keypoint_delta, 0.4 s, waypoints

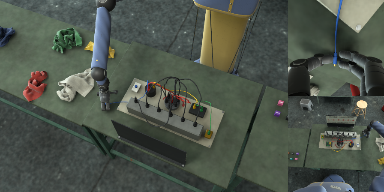R -425 1756 883, -14 99 -6, 8 -5 -100, 14, tips 0 -19 159, 15 18 160, -15 18 160. Base. Camera 2623, -8 88 47, 100 9 0

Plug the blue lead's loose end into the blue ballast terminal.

R495504499501501496500501505i500500500m500500500 B500500500
